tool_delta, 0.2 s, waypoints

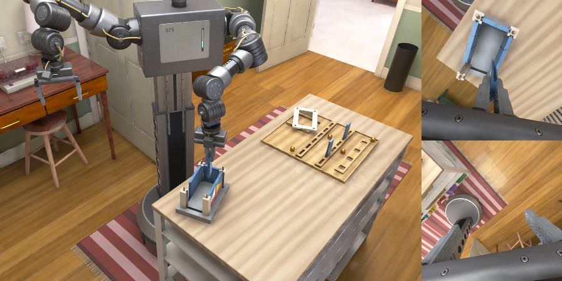R -498 696 1129, 0 100 0, -95 0 -32, 110. L 25 898 1071, 0 100 0, 97 0 -24, 8. Base. Camera 1141, 2 61 79, 100 -3 0

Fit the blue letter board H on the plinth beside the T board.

R500501500 L500499500500500500492 B500500494
